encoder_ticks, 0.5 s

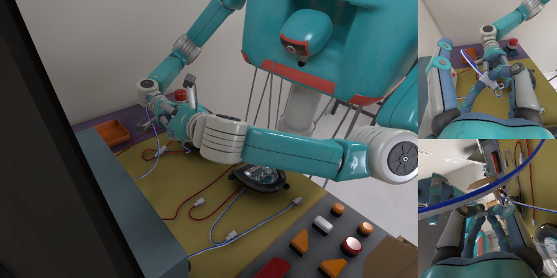R joints 14 37 -31 90 -56 56 -28, 397 -123 1003, 8 99 -14, -90 1 -43, 10, tips 0 -16 124, 9 0 121, 0 8 121, -14 0 123. L joints 45 6 -34 72 -87 67 -114, 438 -113 1083, -22 -91 -34, -77 -6 64, 8, tips 0 10 110, 76 0 121, 0 -11 109, -75 0 122. Torso joints 610. Base. Camera 717 283 1403, -55 -55 -63, -73 69 3
2207,2470,1696,3076,1406,2688,1735,10,0,-16,124,9,0,121,0,8,121,-14,0,123,2555,2121,1661,2862,1059,2811,752,8,0,10,110,76,0,121,0,-11,109,-75,0,122,610,0,0,2048

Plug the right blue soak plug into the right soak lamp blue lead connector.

2171,2456,1715,3092,1432,2653,1755,0,0,-2,118,-1,0,115,0,-3,115,2,0,114,2549,2087,1683,2777,1116,2839,614,0,0,1,103,75,0,122,0,3,99,-75,0,122,610,0,0,2048
